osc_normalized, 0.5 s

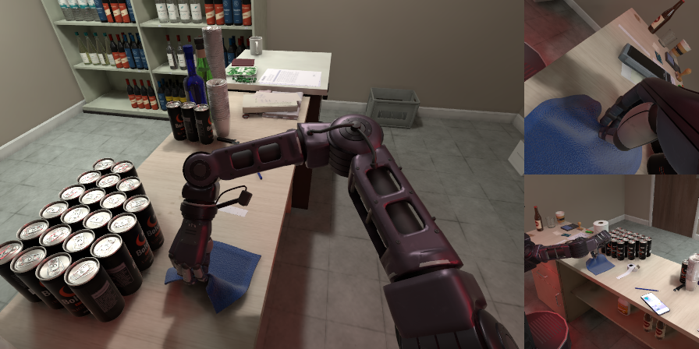R 432 -273 62, 0 1 -100, 3 100 1, 1, tips 13 32 104, 17 45 105, 3 45 105, -11 41 103, -24 42 92. Camera 247 -12 536, 19 -76 -62, -97 -22 -2

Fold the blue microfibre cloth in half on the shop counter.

[-0.003, -0.128, 0.068, 0.000, 0.000, 0.000, 1.00, -0.007, -0.035, 0.009, 0.004, 0.018, 0.008, -0.001, 0.006, 0.009, 0.000, -0.007, 0.001, 0.000, -0.006, 0.000]
